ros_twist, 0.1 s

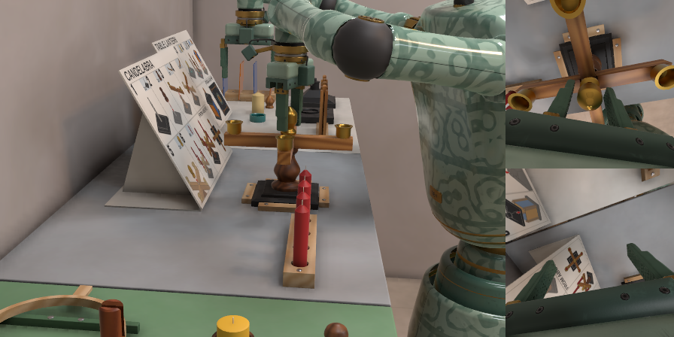R 517 -340 202, 0 0 -100, -94 34 0, 110. L 484 -1 157, 0 0 -100, -63 -78 0, 46. Base. Camera 732 1191 432, -14 -95 -29, -99 14 1

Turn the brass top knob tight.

right_twist: {linear: {x: 0.000, y: 0.000, z: 0.000}, angular: {x: 0.00, y: 0.00, z: 0.00}}
right_gripper: {position: 0.110}
left_twist: {linear: {x: -0.001, y: -0.001, z: -0.004}, angular: {x: 0.06, y: -0.01, z: 2.19}}
left_gripper: {position: 0.046}
cmd_vel: {linear: {x: 0.000, y: 0.000}, angular: {z: 0.00}}
